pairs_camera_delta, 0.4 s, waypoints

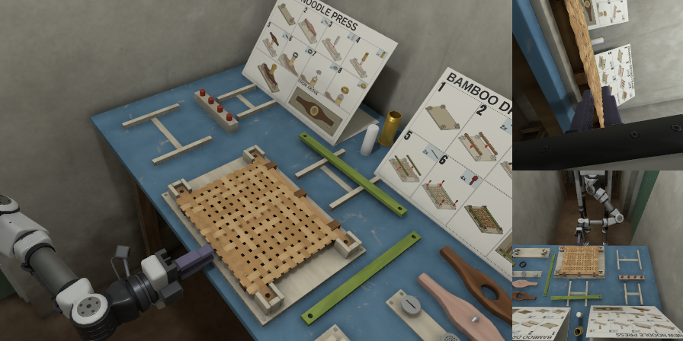R -97 164 808, 79 -39 47, 7 -71 -71, 14. Base. Camera 739, 7 -70 -71

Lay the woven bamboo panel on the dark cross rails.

position x=+21 y=-11 z=+13 | base forward=+0 left=+0 turn_left=+0.0
